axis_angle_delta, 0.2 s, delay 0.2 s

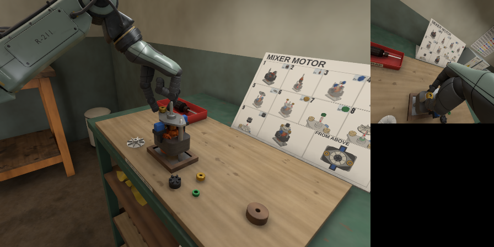R 619 156 157, 0 0 -100, 99 -15 0, 8, tips 19 37 148, 21 75 150, 9 53 76, -13 51 68. Camera 524 -346 350, 27 86 -43, 96 -29 2

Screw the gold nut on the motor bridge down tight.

position: 0.1 0.0 0.0; rotation: 0.00 0.00 1.00 33.9; gripper: 1.2; thumb: 0.1 -0.3 0.0; index: -0.1 0.2 0.0; middle: 0.0 -0.3 0.4; ring: 0.0 -0.2 0.6
